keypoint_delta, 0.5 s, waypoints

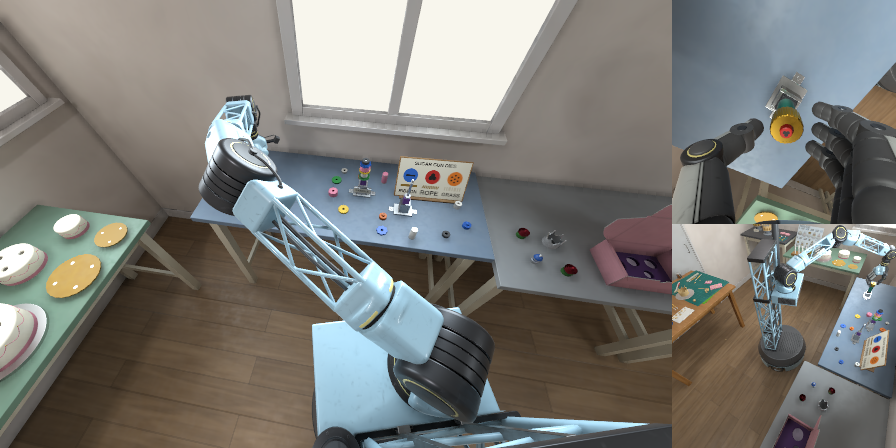R -311 733 795, -1 100 0, 32 1 -95, 66, tips 0 -40 176, 30 45 177, 0 49 178, -30 44 177. Base. Camera 1686, 0 81 59, 100 0 0

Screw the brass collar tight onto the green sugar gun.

R499460500487500512517500488t500490500i500503501m500506500r500505501 B500500500
